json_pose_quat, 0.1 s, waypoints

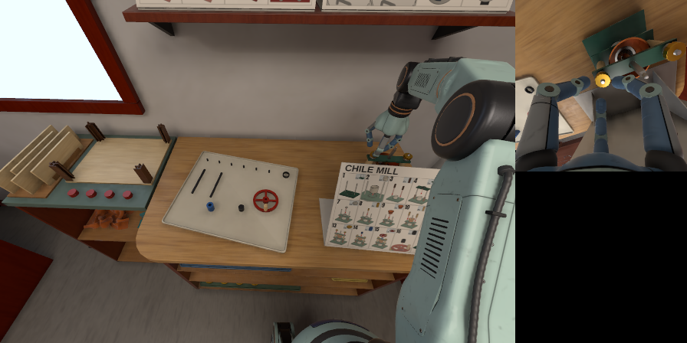R 590 -182 195, 0 -4 -100, -82 -58 2, 38, tips 0 -27 146, 23 14 147, -23 13 147. Base. Camera 47 214 701, 63 3 -77, 5 -100 0
{"arm": {"position": [0.590, -0.182, 0.195], "rotation": [0.015, 0.888, -0.459, 0.010], "gripper": 0.038, "thumb": [0.000, -0.027, 0.146], "index": [0.023, 0.014, 0.147], "middle": [-0.023, 0.013, 0.147]}, "base": [0.000, 0.000, 0.000]}

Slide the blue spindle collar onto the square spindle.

{"arm": {"position": [0.582, -0.126, 0.205], "rotation": [0.015, 0.889, -0.457, 0.009], "gripper": 0.039, "thumb": [0.000, -0.028, 0.146], "index": [0.024, 0.014, 0.147], "middle": [-0.024, 0.013, 0.147]}}
